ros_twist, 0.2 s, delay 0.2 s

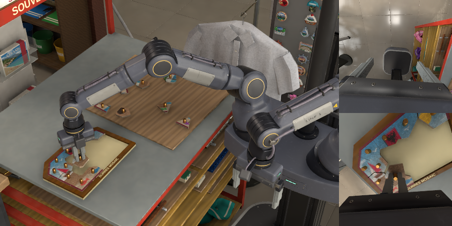R 521 -558 64, 0 0 -100, -92 39 0, 11. L 441 66 236, 0 0 -100, 0 -100 0, 110. Base. Camera 1308 476 1281, -60 -49 -63, -62 78 -1

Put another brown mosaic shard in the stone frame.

right_twist: {linear: {x: 0.002, y: 0.001, z: 0.001}, angular: {x: 0.00, y: 0.00, z: 0.00}}
right_gripper: {position: 0.000}
left_twist: {linear: {x: 0.000, y: 0.000, z: 0.000}, angular: {x: 0.00, y: 0.00, z: 0.00}}
left_gripper: {position: 0.110}
cmd_vel: {linear: {x: 0.000, y: 0.000}, angular: {z: 0.00}}
